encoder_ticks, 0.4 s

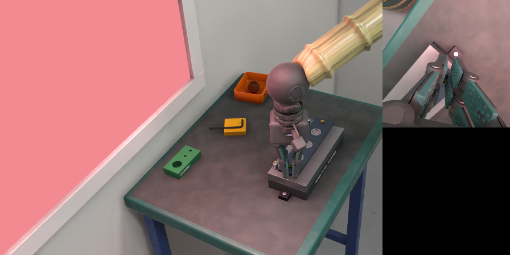R joints 135 10 54 99 135 65 116, 673 102 889, -1 0 -100, 80 60 -1, 9. Torso joints 402. Camera 120 808 1746, 61 -48 -62, -69 -71 -13
3583,2163,2657,3172,3585,2790,3371,9,402

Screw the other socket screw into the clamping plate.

3595,2153,2643,3173,3596,2776,3438,24,402
